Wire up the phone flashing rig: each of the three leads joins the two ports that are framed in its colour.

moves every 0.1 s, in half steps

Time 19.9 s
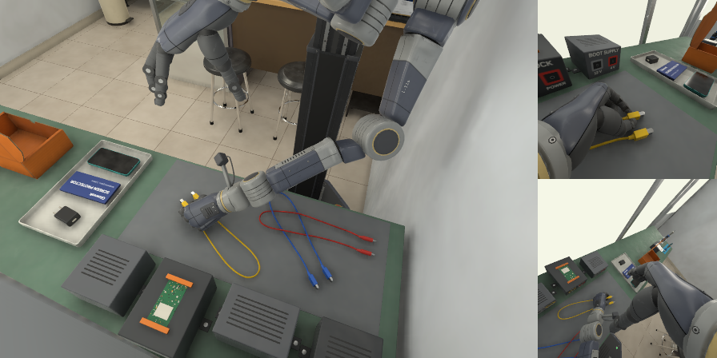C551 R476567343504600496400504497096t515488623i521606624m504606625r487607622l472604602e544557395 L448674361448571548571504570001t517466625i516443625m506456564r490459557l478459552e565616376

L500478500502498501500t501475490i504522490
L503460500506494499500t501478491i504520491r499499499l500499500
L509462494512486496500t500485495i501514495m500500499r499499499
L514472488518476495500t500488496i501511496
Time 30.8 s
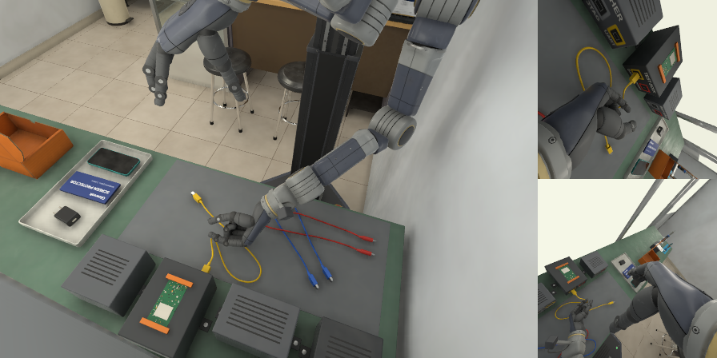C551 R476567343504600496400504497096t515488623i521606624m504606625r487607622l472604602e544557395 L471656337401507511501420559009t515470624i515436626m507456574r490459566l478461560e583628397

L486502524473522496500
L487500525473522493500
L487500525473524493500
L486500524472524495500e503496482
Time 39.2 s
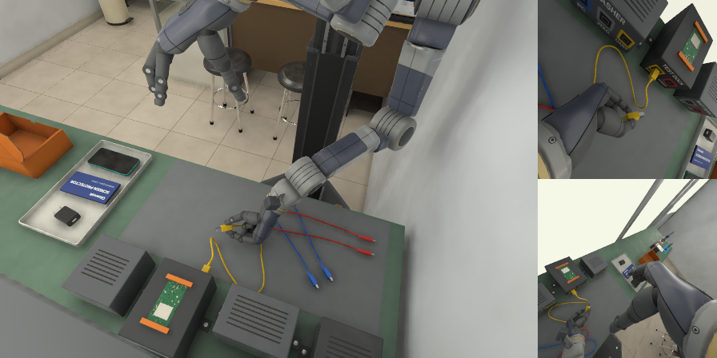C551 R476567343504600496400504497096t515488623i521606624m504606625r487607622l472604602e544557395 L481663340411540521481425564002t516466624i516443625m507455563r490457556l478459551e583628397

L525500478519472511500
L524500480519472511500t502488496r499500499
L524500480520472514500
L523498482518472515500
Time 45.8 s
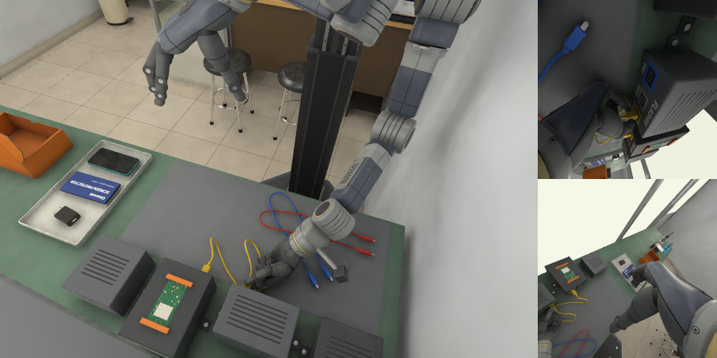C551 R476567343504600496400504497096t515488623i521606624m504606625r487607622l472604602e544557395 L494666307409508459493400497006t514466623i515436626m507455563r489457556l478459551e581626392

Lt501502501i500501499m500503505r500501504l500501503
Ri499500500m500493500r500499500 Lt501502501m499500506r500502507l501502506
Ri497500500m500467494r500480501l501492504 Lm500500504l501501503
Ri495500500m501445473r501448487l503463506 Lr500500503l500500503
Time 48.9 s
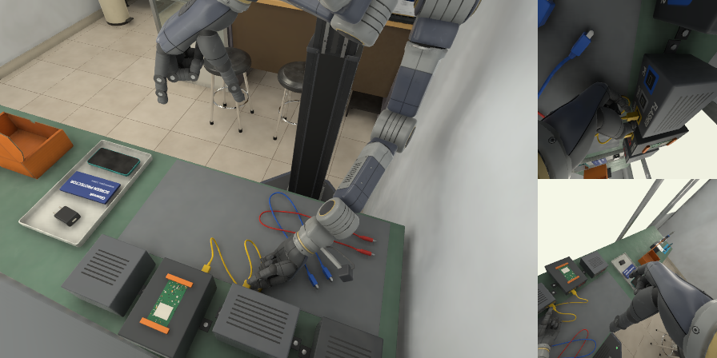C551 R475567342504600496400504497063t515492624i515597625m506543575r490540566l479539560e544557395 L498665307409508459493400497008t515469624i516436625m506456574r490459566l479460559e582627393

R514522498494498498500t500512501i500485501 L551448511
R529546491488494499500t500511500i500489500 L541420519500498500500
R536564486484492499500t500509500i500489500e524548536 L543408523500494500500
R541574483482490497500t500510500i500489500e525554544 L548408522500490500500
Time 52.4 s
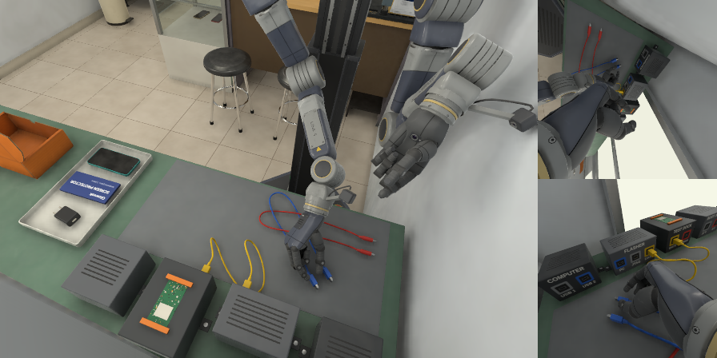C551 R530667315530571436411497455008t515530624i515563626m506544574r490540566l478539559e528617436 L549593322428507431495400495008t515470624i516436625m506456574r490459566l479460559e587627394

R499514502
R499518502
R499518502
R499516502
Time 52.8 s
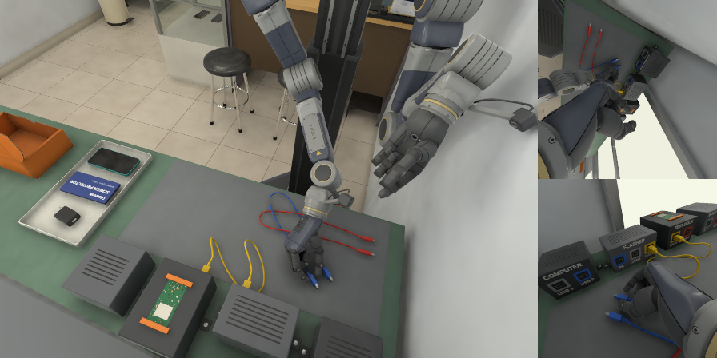C551 R530671315529570435411496455008t515530624i515563626m506544574r490540566l478539559e526618435 L549593322428507431495400495008t515470624i516436625m506456574r490459566l479460559e587627394

R499510502
R499506502
hold
hold
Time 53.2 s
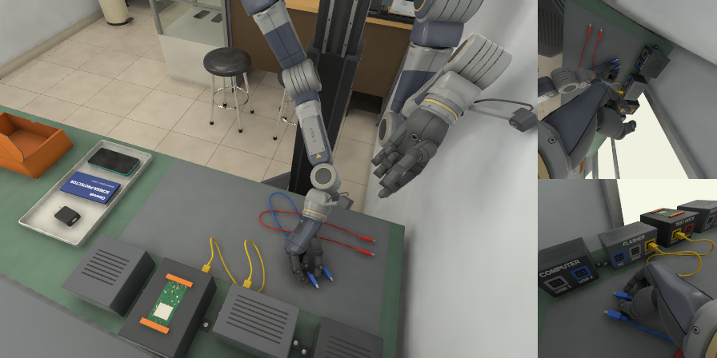C551 R530673315529570435411496455008t515530624i515563626m506544574r490540566l478539559e525619434 L549593322428507431495400495008t515470624i516436625m506456574r490459566l479460559e587627394

hold
Rt500506500i500494500
hold
Ri501493500
Rt500505500i501493500
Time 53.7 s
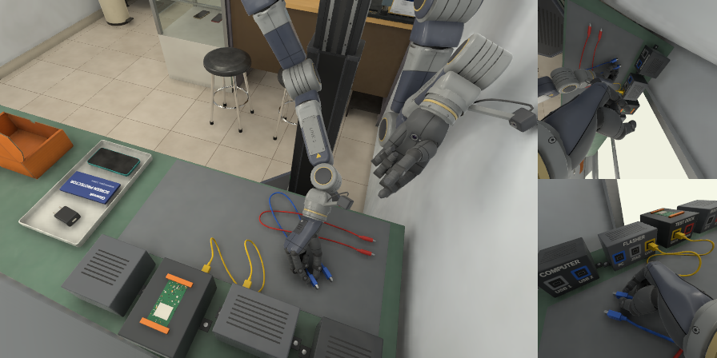C551 R530673315529570435411496455001t515535625i516558626m506544574r490540566l478539559e525619434 L549593322428507431495400495008t515470624i516436625m506456574r490459566l479460559e587627394

Rt500502499i500496499
Rt501507498i501493497m500500499r500500499l500500499
Rt501511496i502488495m500500497r500500497l501500497
Rt502514495i502489494
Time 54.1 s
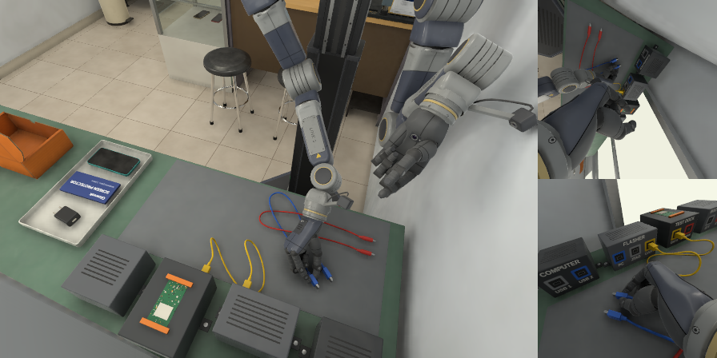C551 R530673315529570435411496455000t515535624i516556626m506544572r490540564l479539558e525619434 L549593322428507431495400495008t515470624i516436625m506456574r490459566l479460559e587627394

Rt501515495i502487495m500500497r500500497l501501497
Rm500500497r500500497l501500498
Rm500500497l500500498
Rt502513496m500500497r500500497l500500498
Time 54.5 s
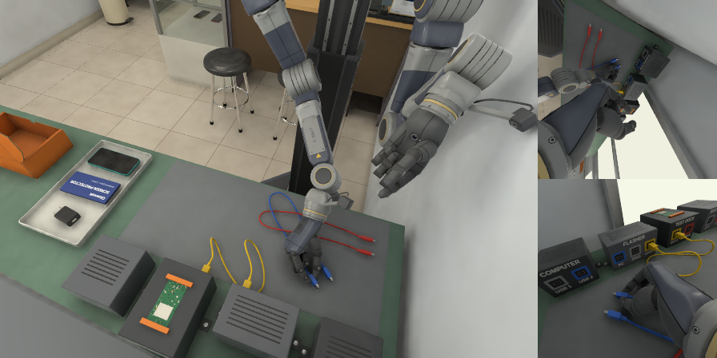C551 R530673315529570435411496455000t514536624i516556626m506544568r490540560l479540554e526619434 L549593322428507431495400495008t515470624i516436625m506456574r490459566l479460559e587627394

hold
Rm500500497r500501497l500501498
hold
Rm500500497l500501498
Rm500500497r499501499
R498488503t503519493i503481492m500501498l500501499
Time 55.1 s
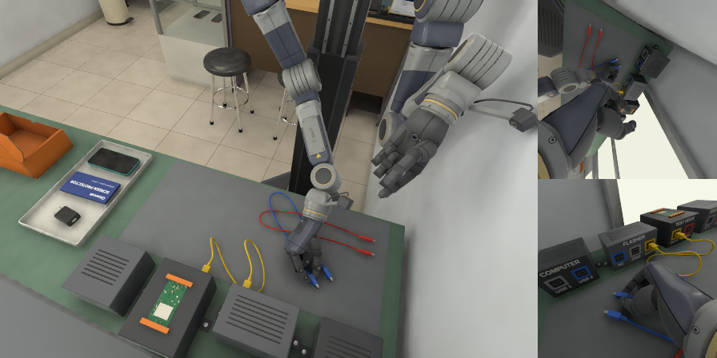C551 R530673315529570435411496455000t514536624i516556626m506544564r490541557l478541552e526619434 L549593322428507431495400495008t515470624i516436625m506456574r490459566l479460559e587627394

R498468503500502497500t503520492i504479491r500501499e516492509
R496458502501506491500m500501499r500501499e527484507
R493464500505510479500t503520493
R490474500508514471500r500501499
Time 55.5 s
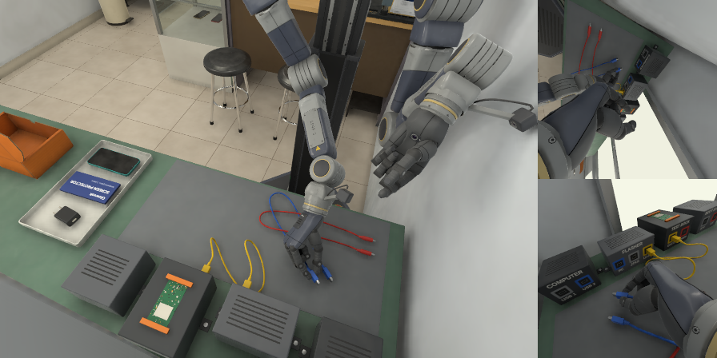C551 R529666315532569435409504459000t515537624i516556626m506545563r490542556l478542551e530616436 L549592322428507431495400495008t515470624i516436625m506456574r490459566l479460559e587627394

R490484500509516470500
R488492499507516469500
R488496499509516467500
R490496500509516467500
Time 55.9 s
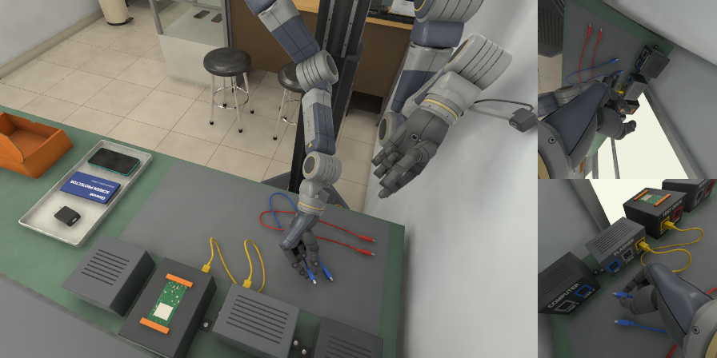C551 R527664314541564435409529472000t514537624i516556626m506545563r490543556l478542551e535611433 L549593322428507431495400495008t515470624i516436625m506456574r490459566l479460559e587627394

R489498502507516469500
R487498501507516469500
R490498500507516469500
R489498502506516467500
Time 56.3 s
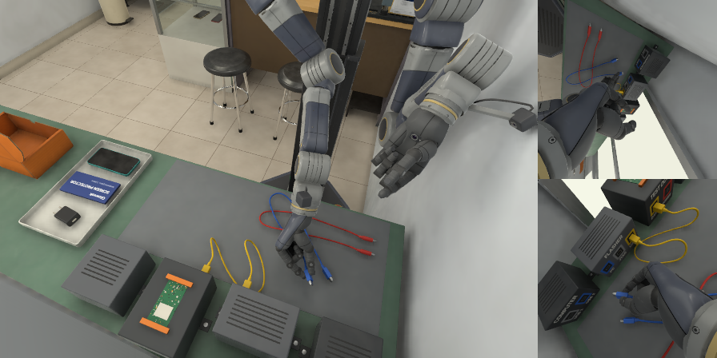C551 R525663314547557433416552485000t514537624i516556626m506545563r490543556l478542551e538608429 L549593322428507431495400495008t515470624i516436625m506456574r490459566l479460559e587627394

R489498502503516468500
R489500502503516468500
R492500501501516467500
R490498500501514467500
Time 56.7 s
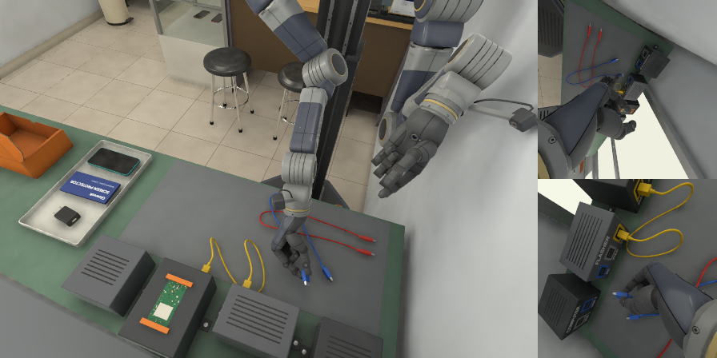C551 R523663313552546428431572496000t514537624i516556626m506545563r490543556l478542551e538607426 L549593322428507431495400495008t515470624i516436625m506456574r490459566l479460559e587627394

R489498502499514467500t504520492
R490500503499516467500
R490500503499516467500
R492500501496516468500
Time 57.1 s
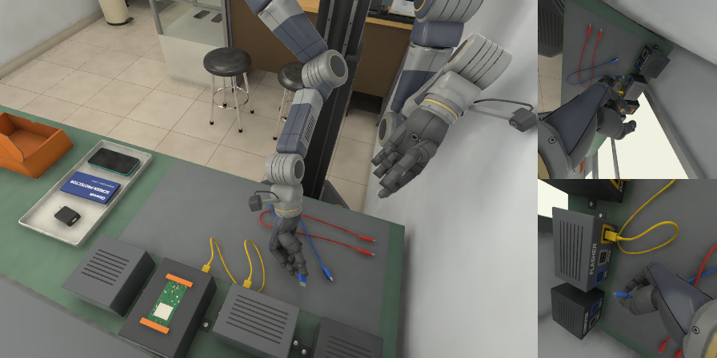C551 R522662313553532422451587503000t515537624i516556626m506545563r490543556l478542551e538606424 L549593322428507431495400495008t515470624i516436625m506456574r490459566l479460559e587627394

R492502501493516468500t502520492
R492502501496516468500
R492502501496516468500
R491502499496516468500
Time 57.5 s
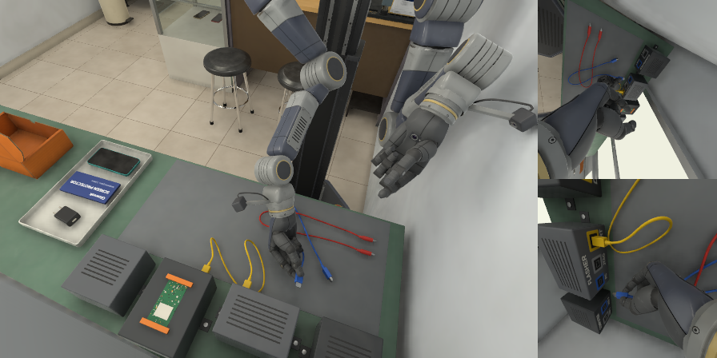C551 R520662312550518415471596504000t514537624i516556626m506545563r490543556l478542551e537607423 L549593322428507431495400495008t515470624i516436625m506456574r490459566l479460559e587627394

R489506495495514469500
R491510489496512475500
R489518480498508486500
R491516481499502494500
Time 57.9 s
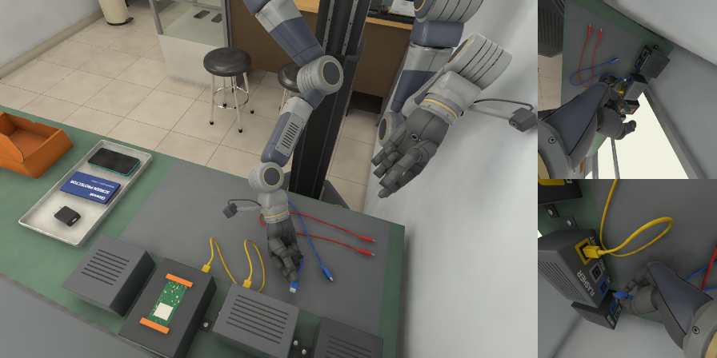C551 R517665309543506410492600503000t514537624i516556626m506545563r490543556l478542551e534608419 L549593322428507431495400495008t515470624i516436625m506456574r490459566l479460559e587627394

R496506492500500497500
hold
hold
hold
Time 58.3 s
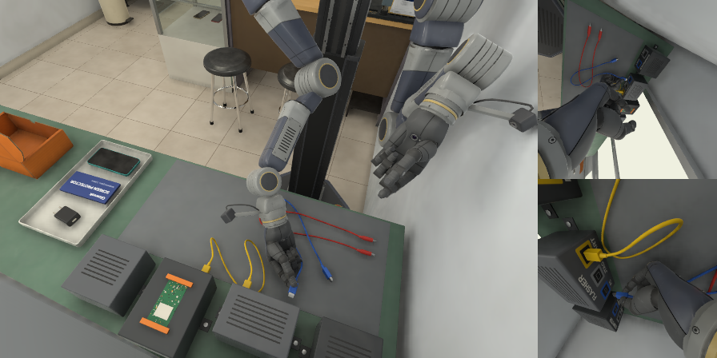C551 R517665308543505410494600503000t514537624i516556626m506545563r490543556l478542551e533608418 L549593322428507431495400495008t515470624i516436625m506456574r490459566l479460559e587627394

R499500502
R498500499502500497500
R496502495506500492500
R497502493509498487500
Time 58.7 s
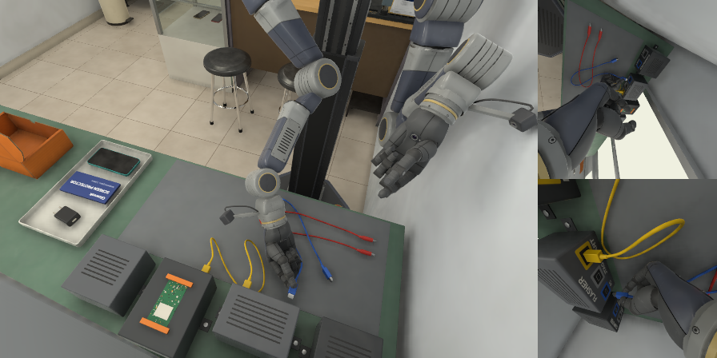C551 R517666307543506410497600505000t514537624i516556626m506545563r490543556l478542551e532607416 L549593322428507431495400495008t515470624i516436625m506456574r490459566l479460559e587627394

R496502492510498485500
R495502489509500487500
R495500487504500491500
R495498489502498494500
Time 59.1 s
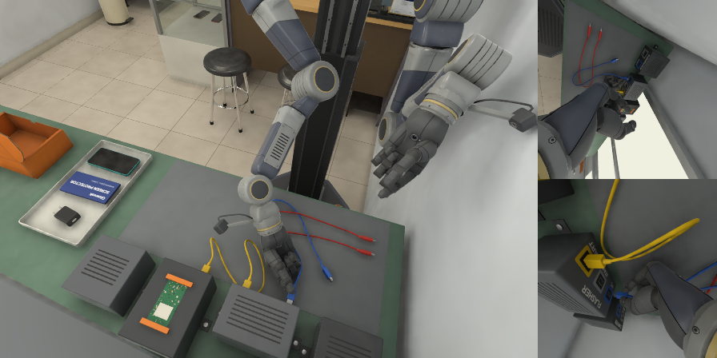C551 R516667304544507411506599511000t514537624i516556626m506545563r490543556l478542551e530605409 L549593322428507431495400495008t515470624i516436625m506456574r490459566l479460559e587627394

hold
hold
hold
hold
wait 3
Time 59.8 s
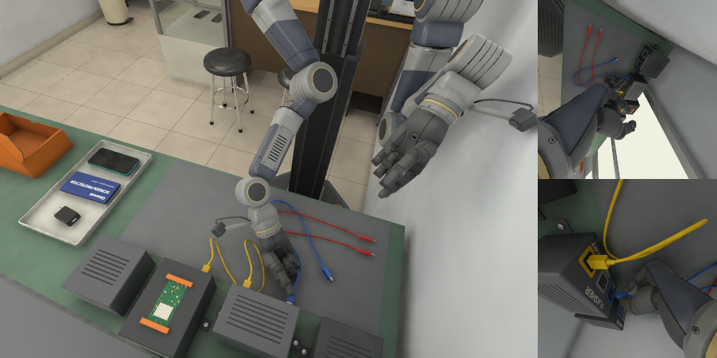C551 R516667303545507411507599511000t514537624i516556626m506545563r490543556l478542551e529605408 L549593322428507431495400495008t515470624i516436625m506456574r490459566l479460559e587627394

R497500500
R497500498
R496498495
R497498493
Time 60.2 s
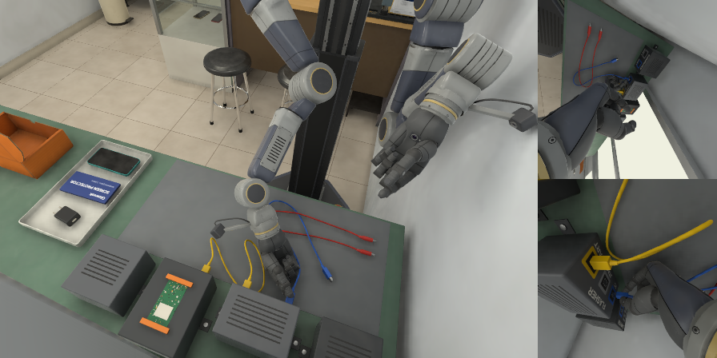C551 R515667302545507411507599511000t514537624i516556626m506545563r490543556l478542551e528605407 L549593322428507431495400495008t515470624i516436625m506456574r490459566l479460559e587627394

R497496493
R497494493
R497492490500502500500
R495492489
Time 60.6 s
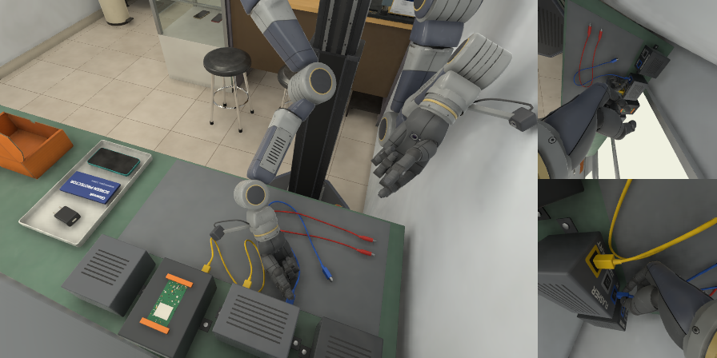C551 R515666301545508411507599512000t513538624i516557626m506545563r490543556l478542551e528604406 L549592322428507431495400495008t515470624i516436625m506456574r490459566l479460559e587627394

hold
hold
hold
R495490489t505524490i505473487
R496488485t505525489i505472486
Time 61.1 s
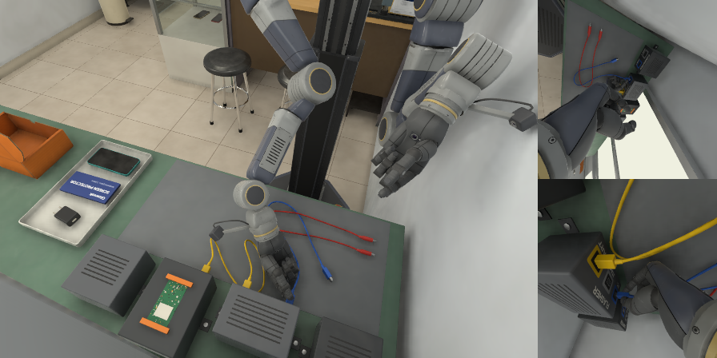C551 R515666301545508411507599512000t513538624i516557626m506545563r490543556l478542551e527604405 L549592322428507431495400495008t515470624i516436625m506456574r490459566l479460559e587627394

R494488484
R492486480i505471486
R494488481497502500500
R494488484
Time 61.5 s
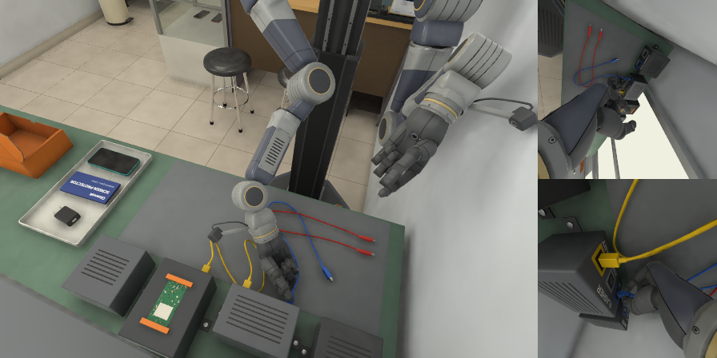C551 R514666300545508411507599513000t512541623i516559626m506545563r490543556l478542551e526604404 L549592322428507431495400495008t515470624i516436625m506456574r490459566l479460559e587627394

hold
hold
R495488487
R494488484
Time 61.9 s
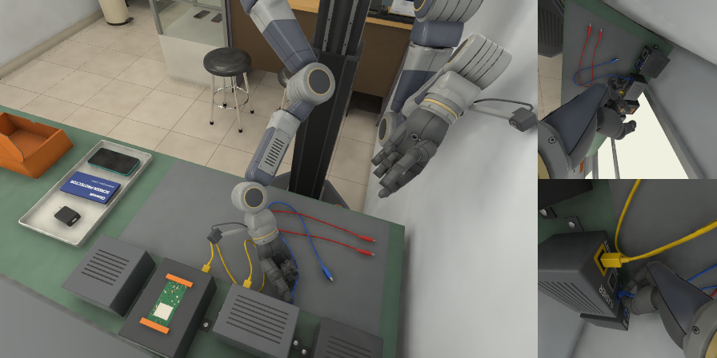C551 R514666299545509411507599513000t512541623i516559626m506545563r490543556l478542551e526603404 L549592322428507431495400495008t515470624i516436625m506456574r490459566l479460559e587627394

hold
hold
hold
R496494495t506519492i505472487m500499501r500500501
R499500502t505508497i502484493m500499504r500500503l501499503
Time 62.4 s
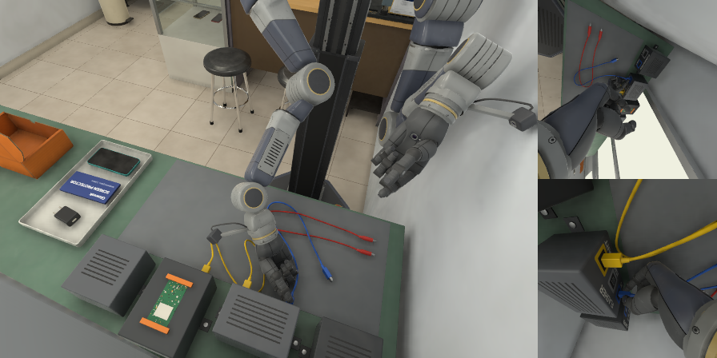C551 R514666299545508411507599513000t511541623i516559626m506545563r490543556l478542551e526604404 L549592322428507431495400495008t515470624i516436625m506456574r490459566l479460559e587627394

R499500502t504494501i500499498m500499508r500498508l501497505
Rt503491501i499505499m500499509r500499506l500498504
Rt503490502
Ri499504500r500500502l500500502
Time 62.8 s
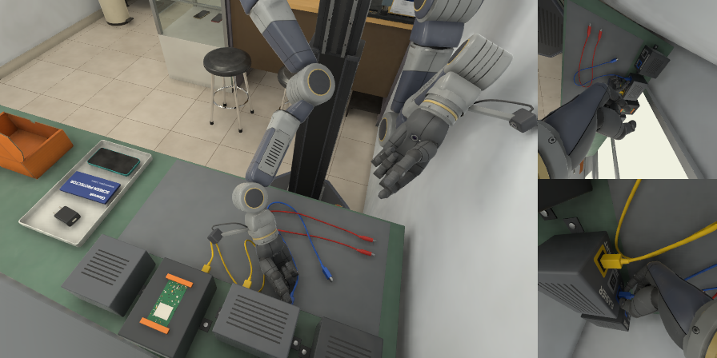C551 R514666299544508411507599512005t515532624i515562625m506544572r490541563l478539556e526604404 L549593322428507431495400495008t515470624i516436625m506456574r490459566l479460559e587627394

Rt501498500i500502500m500500502r500500502
Ri500500501
Rr500500502l500500502
Ri500499500r500499501
Rr500499501
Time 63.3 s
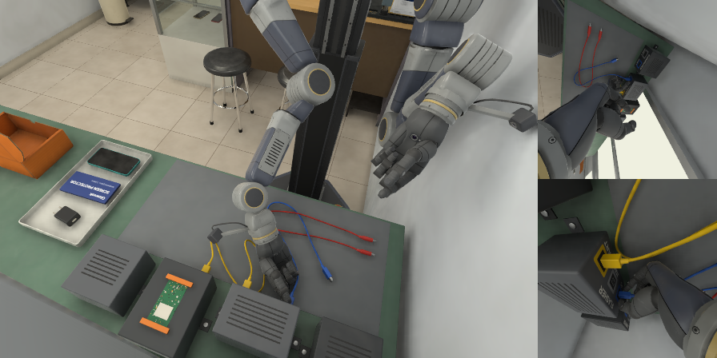C551 R514666299544507411507599512008t515530624i515563625m506544574r490540566l478539559e526604404 L549593322428507431495400495008t515470624i516436625m506456574r490459566l479460559e587627394

R500500503
hold
R500498503
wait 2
R481492521i500501500 L472498512
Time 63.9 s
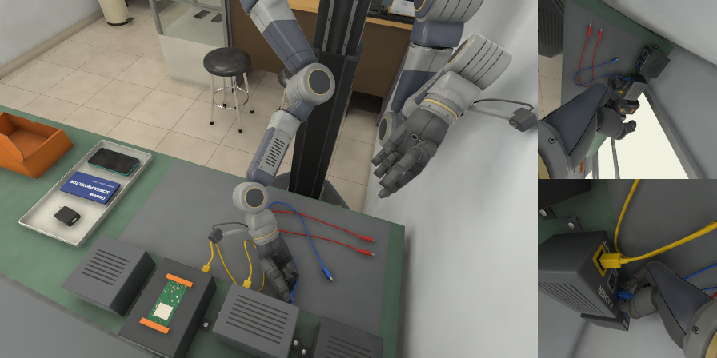C551 R514666300544507411507599512008t515530624i515563625m506544574r490540566l478539559e527604405 L549593322428507431495400495008t515470624i516436625m506456574r490459566l479460559e587627394

R464480538 L445498520
R470454540499498504500 L433498526
R488434535499496509500e533490523 L437498527
R504446525497492518500 L461498517
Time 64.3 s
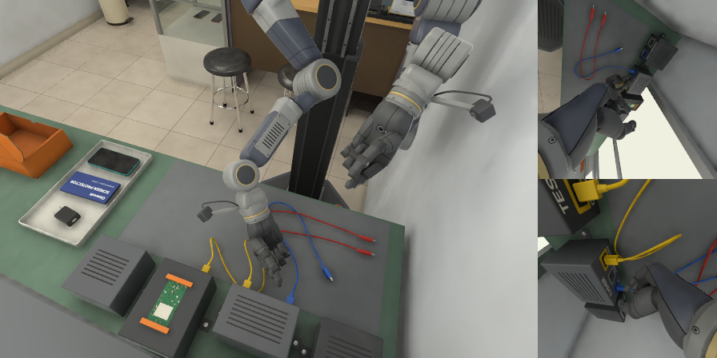C551 R509656308546509412501599511008t515530624i516563625m506544574r490540566l478539559e531604410 L535592327428507431495400495008t515470624i516436625m506456574r490459566l479460559e585627395

R516470516496488527500
R522488511495486531500
R521494508494486533500
R519498508494486533500
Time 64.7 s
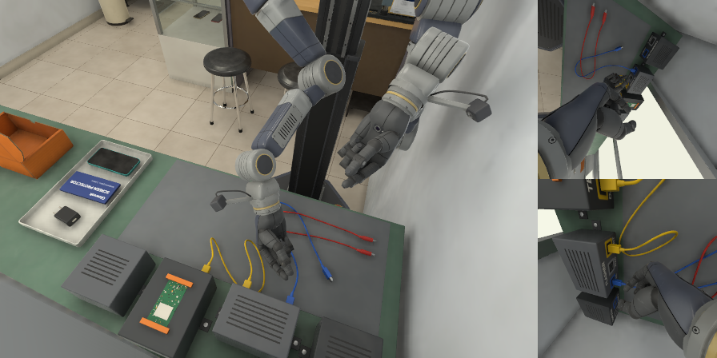C551 R514654310552518416477597507008t515530624i516563625m506544574r490540566l478539559e535605416 L535593327428507431495400495008t515470624i516436625m506456574r490459566l479460559e585627395

R518500510494486533500
R518500510494486533500
R520500509496486534500
R521502508496486534500
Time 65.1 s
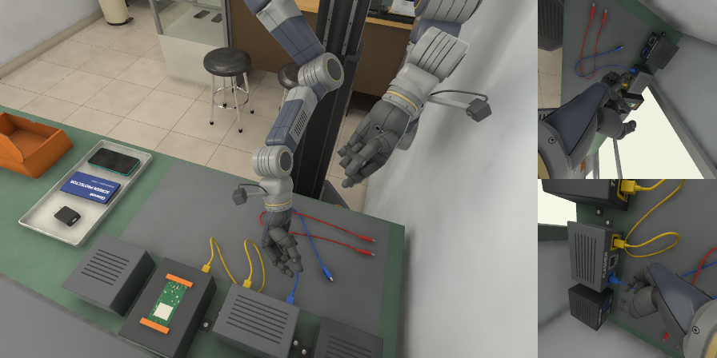C551 R518655312554529421452588499008t515530624i516563625m506544574r490540566l478539559e536608423 L535592327428507431495400495008t515470624i516436625m506456574r490459566l479460559e585627395

R521502508495486531500
R519502508495486531500
R519502508496488534500
R520502509496488534500
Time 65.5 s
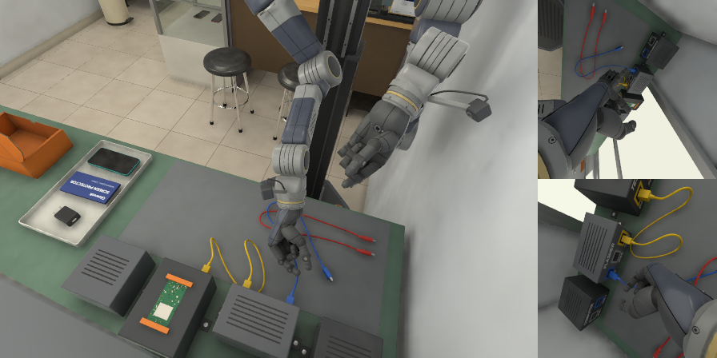C551 R522656313554540426432573491008t515530624i516563625m506544574r490540566l478539559e536610428 L535592327428507431495400495008t515470624i516436625m506456574r490459566l479460559e585627394

R523502509495486531500
R521502508495486531500
R520502509497486532500
R520502509496486534500
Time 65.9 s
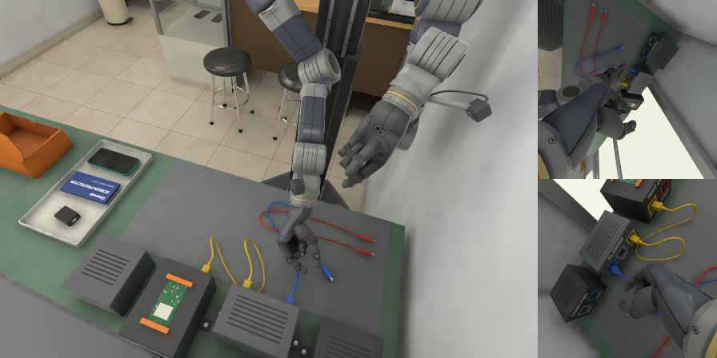C551 R527657315550551430418554481008t515530624i516563625m506544574r490540566l478539559e536611433 L535592327428507431495400495008t515470624i516436625m506456574r490459566l479460559e585627394

R520502509494486533500
R520502509495486531500
R521502508495488531500
R521502508494488533500
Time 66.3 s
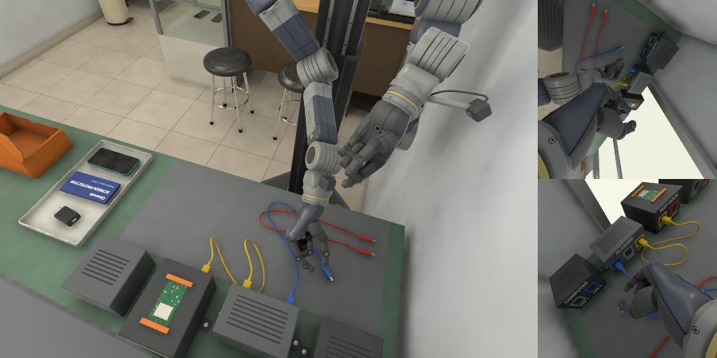C551 R532658316544560433410532470008t515530624i516563625m506544574r490540566l478539559e536612437 L535592327428507431495400495008t515470624i516436625m506456574r490459566l479460559e585627394

R523502509494486533500
R522504511496486534500
R522508511497486532500
R520516509495486531500
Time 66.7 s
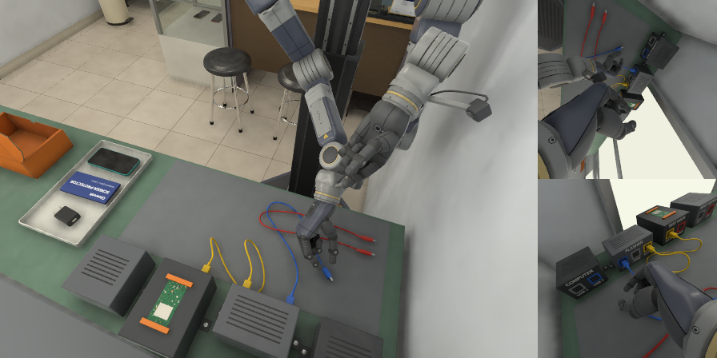C551 R537660318535568435409507459008t515530624i516563625m506544574r490540566l478539559e533614440 L535592327428507431495400495008t515470624i516436625m506456574r490459566l479460559e585627394

R519524508495488528500
R511530505497494518500
R502532504498498506500
R500520503
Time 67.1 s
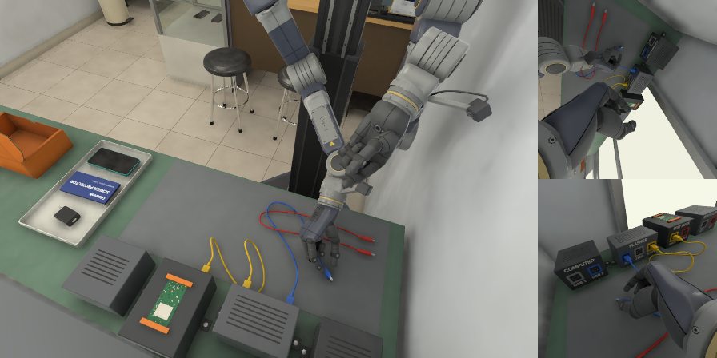C551 R539667319530570435411496455008t515530624i516563625m506544574r490540566l478539559e529617439 L535593327428507431495400495008t515470624i516436625m506456574r490459566l479460559e585627394

hold
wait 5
R499498502
hold
hold
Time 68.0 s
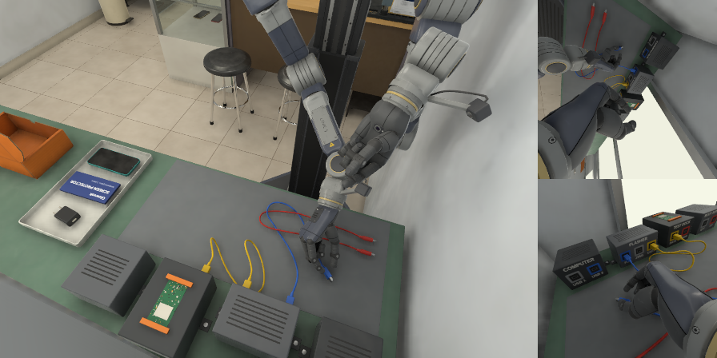C551 R539667319530570435411497455008t515530624i516563625m506544574r490540566l478539559e529617439 L535592327428507431495400495008t515470624i516436625m506456574r490459566l479460559e585627394

R497508500502500501500
R497516500
R499518502e501498491
R499520502e500500493
